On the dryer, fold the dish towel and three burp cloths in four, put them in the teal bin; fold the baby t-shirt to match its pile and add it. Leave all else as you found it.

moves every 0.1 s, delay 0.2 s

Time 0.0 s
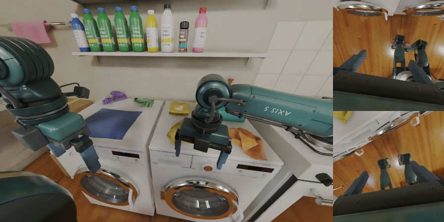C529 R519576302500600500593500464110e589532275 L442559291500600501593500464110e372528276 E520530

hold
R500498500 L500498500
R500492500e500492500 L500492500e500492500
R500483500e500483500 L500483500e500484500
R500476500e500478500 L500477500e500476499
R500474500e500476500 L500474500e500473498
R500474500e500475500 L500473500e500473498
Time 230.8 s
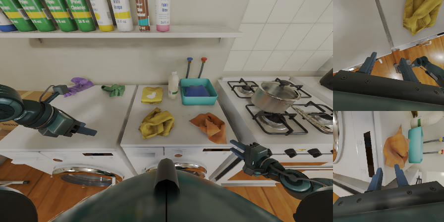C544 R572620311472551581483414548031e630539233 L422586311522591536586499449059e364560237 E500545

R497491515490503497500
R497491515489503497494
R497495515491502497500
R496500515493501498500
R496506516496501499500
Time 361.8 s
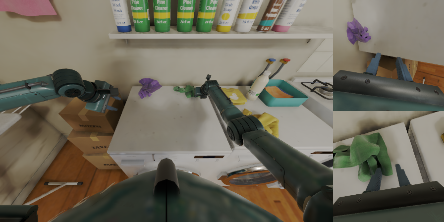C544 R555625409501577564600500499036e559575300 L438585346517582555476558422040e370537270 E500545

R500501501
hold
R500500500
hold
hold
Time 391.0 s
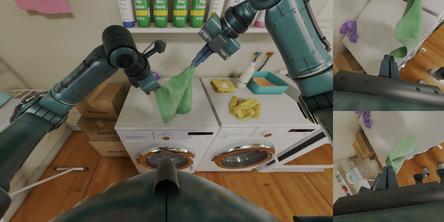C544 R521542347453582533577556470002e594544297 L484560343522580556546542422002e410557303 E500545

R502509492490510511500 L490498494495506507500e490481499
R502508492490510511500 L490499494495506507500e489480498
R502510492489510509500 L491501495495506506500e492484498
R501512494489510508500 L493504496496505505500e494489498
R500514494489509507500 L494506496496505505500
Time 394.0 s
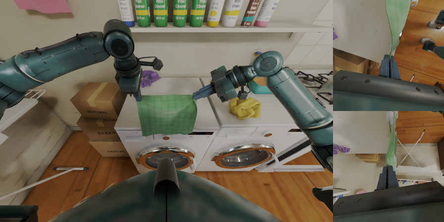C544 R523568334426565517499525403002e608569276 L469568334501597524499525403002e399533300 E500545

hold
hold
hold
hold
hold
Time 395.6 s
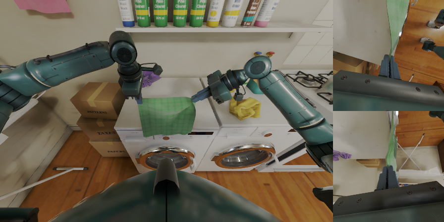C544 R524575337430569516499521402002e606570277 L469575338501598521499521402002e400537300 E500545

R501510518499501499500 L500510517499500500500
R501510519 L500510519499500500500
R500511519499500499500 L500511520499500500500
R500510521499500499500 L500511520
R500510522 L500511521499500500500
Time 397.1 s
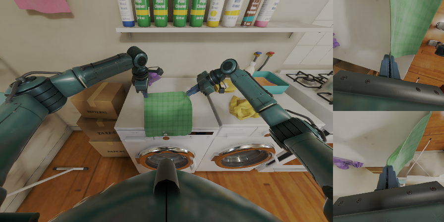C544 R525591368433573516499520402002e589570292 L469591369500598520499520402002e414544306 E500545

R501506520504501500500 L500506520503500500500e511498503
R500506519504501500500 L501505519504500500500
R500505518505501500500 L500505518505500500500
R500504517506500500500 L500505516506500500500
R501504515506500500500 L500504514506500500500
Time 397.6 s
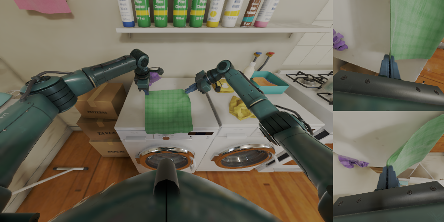C544 R525595379433572520499526404002e583568297 L469595380500597526499526403002e420544308 E500545

R500503513505501500500 L501503513506500500500
R500503511504501500500 L501503511505501500500
R500502509504500500500 L500502509504500500500
R500501506 L500501505
L500501502501500500500
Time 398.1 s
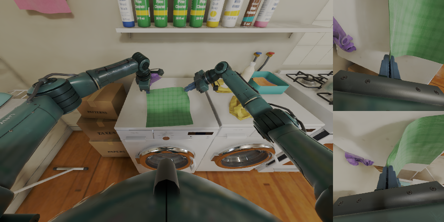C544 R525597387433569527498536407002e578568299 L469597387500593536498536407002e422546308 E500545

hold
hold
hold
hold
hold
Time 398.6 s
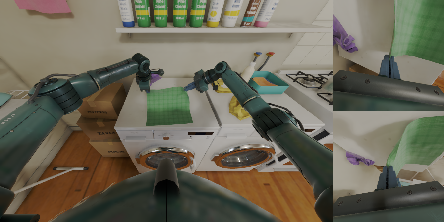C544 R525597388433569528499537407002e577567299 L469597388500593537499537407002e423546309 E500545

hold
hold
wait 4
R500501498500501499500 L500501497
R501502496500501498500 L500502493501500500500
R501503495501501498500 L500504490
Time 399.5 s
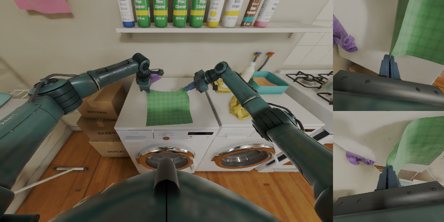C544 R525597388433569528499537407002e577567299 L469597388500593537499537407002e423546309 E500545

R501504494501501498500 L500505489501500500500
R502505493500501497500 L499506488502500500500
R502505492500501497500 L499506486
R502506489501501496500 L499506484503500500500
R502507486502501496500 L499506482504500500500
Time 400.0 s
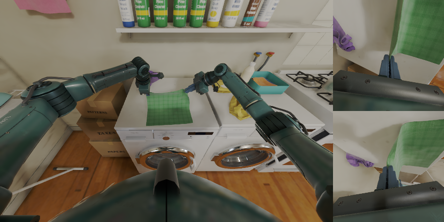C544 R526599385437571530499538407002e581569297 L469599383500592539499539408002e417548307 E500545

R502506484503502496500e519507486 L500507481505500500500
R502506482503502496500 L500506481505500500500
R503507481504502496500 L499507480506500500500
R502508480504502497500 L499508480506500500500e484503492
R502511481504502497500 L499510481506500500500
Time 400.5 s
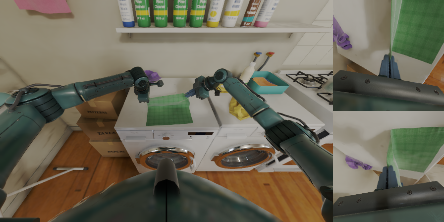C544 R526602378442574534499541409002e588573291 L469602374501589546499546411002e409551304 E500545

R502513484504502496500 L499510484507500500500
R502514485504502496500 L499512485507500500500
R502514485504502497500 L500512485507500500500
R502514487504502497500 L500512486507500500500
R502515489504501497500 L500513487506500500500
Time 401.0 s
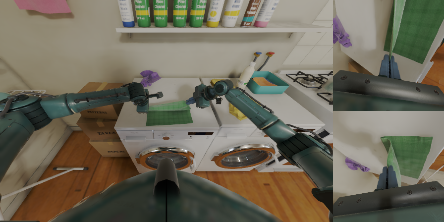C544 R527607368448575542499548412002e596578283 L468608365501582557499557418002e401554299 E500545

R501515490504501497500 L499514489505499500500
R501515492504502497500 L499514490505499501500
R502514493503502498500 L499512492505500501500
R502513494503502498500 L499511493504500500500
R502510495 L499509494503500500500
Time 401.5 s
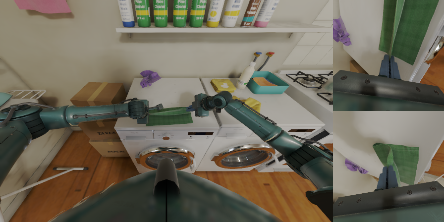C544 R527615362453574548499554416002e599582276 L469614358501576565499565424002e399560296 E500545

R501508496502501498500 L499507495503499500500
hold
R501502500 L498502499
L498500500500500501500
hold
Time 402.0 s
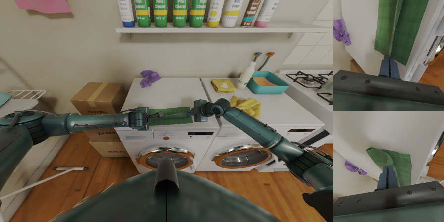C544 R527620359455573552499557418002e600584273 L469619355502572570500570428002e398563295 E500545

L499500501
R502502501 L499502501
R502504501 L499504501
R502505501 L498505500
R501505501 L498505500
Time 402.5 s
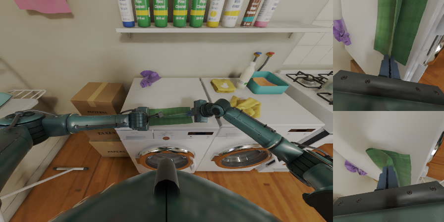C544 R527620359455573552499557418002e600584273 L469619355502572570499570428002e398563294 E500545

R501505501 L498505501
R501505500 L498505501
R502505500 L498505500499499501500
R502505500 L498505500
R502506501 L498505500
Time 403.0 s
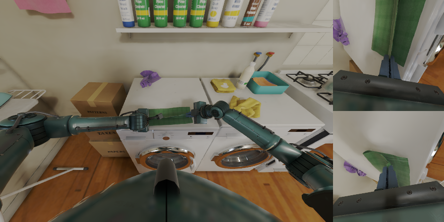C544 R527623359455573552499558418002e599585272 L468622355502572570499570428002e398565294 E500545

R501506501 L498505500500500501500
hold
R501500500500500500500 L500499501500500500500
R502500501 L499498501
hold
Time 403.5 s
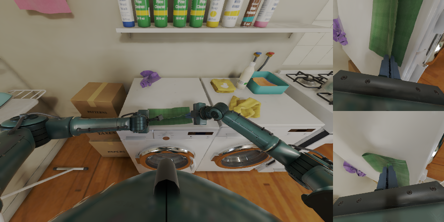C544 R527625359455572552499558419002e599586272 L468624355501572569499569428002e399566294 E500545

R501500501499501499500 L499500501500499501500
hold
R502501501
hold
L498500501
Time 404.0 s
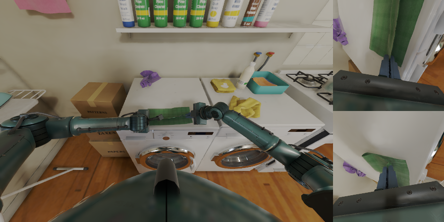C544 R527624359454573552499558418002e599586272 L468623355501572569499569428002e399566294 E500545

L499501501
R501501501
L500501500
R501501498 L500501499
R501501494 L500501497
R501501491 L499500495
R500501490 L499500494
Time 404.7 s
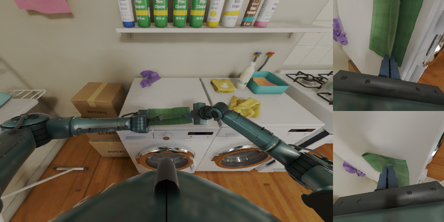C544 R527624359455573552499558418002e599586272 L469624355501572569499569428002e399566294 E500545

R500501491 L499500494
R500501490 L499500494
R500501490 L500500494
R500501490 L500500494
R500502490 L499500494
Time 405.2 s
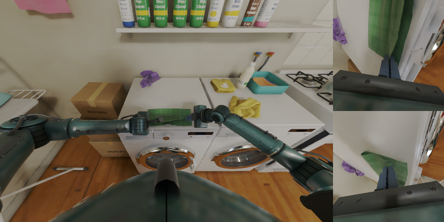C544 R527624354455573552499558418002e601587268 L468624352501572569499569428002e398566293 E500545

R500502490 L499500494
R500501490 L500500493
R500501490 L500500494
R500502492 L500500495
R500502495
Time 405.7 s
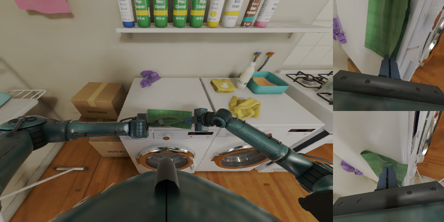C544 R526624349455572552499558418002e603587265 L468624348501572569499569428002e397567293 E500545

hold
hold
hold
R500501500 L500501501
L500502501
L500503500
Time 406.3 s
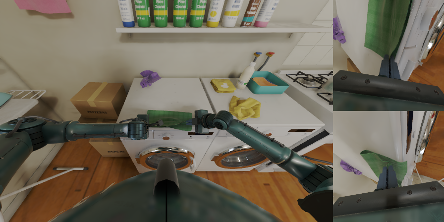C544 R526624346455572552499558418002e604587264 L468624347501572569499569428002e397567292 E500545

R500500500500500500500 L500500500
hold
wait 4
R500499499 L500501499
R499497498 L500501498
R500498497502500500500 L500501496
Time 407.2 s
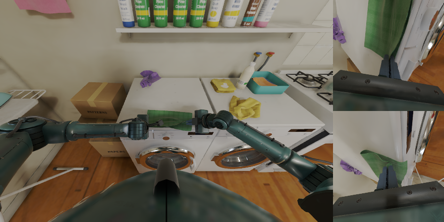C544 R526624346455572552499558418002e604587264 L468624347501572569499569428002e397567292 E500545

R500499495505499501500 L499501496
R500501494506499501500 L499501496
R500500494505499501500 L500501497
R500500494505499501500 L500501497
R500500494505499501500 L500501496
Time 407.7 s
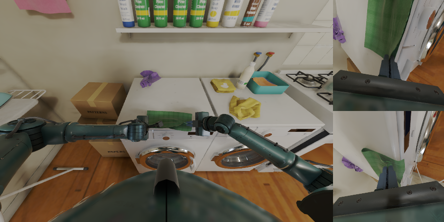C544 R526624344453569556499563422002e605588261 L468624345501572569499569428002e397568292 E500545

R500501494505499501500 L500501496
R500501494505499501500 L500501496
R499500496504499501500
hold
hold
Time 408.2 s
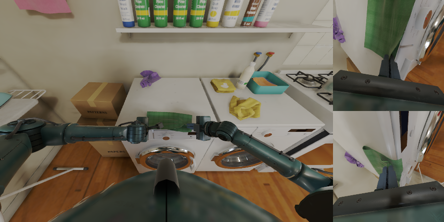C544 R526624341451563560499569428002e607588255 L468624344501572569499569428002e396568291 E500545

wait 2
R501500500500500500510 L500499501500500500510
R501499500500500500516 L500497501500500500516
R502498500 L500496502
R502498500500500500505 L500495501500500500505
R503498496 L500496496
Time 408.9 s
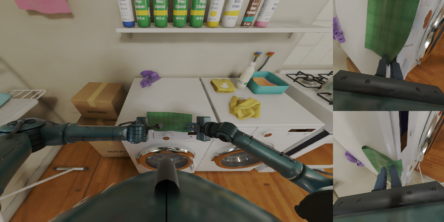C544 R526624340451562561499570428015e607588255 L468624344500572569499569428015e396568291 E500545

R503498492 L500497491
R504498490 L500499487
R505498490500500500504 L500499487500500500504
R505498490 L500499487
R504499490 L500499488
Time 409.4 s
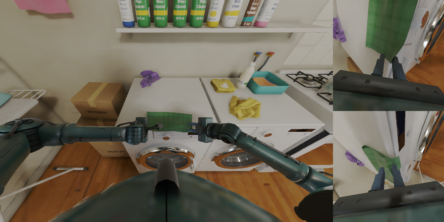C544 R528623338451562561499570428020e609587253 L468622341500572569499569428020e395568291 E500545

R502499494
L500500498
R500500500 L500500500
hold
hold
R500500500500500499500
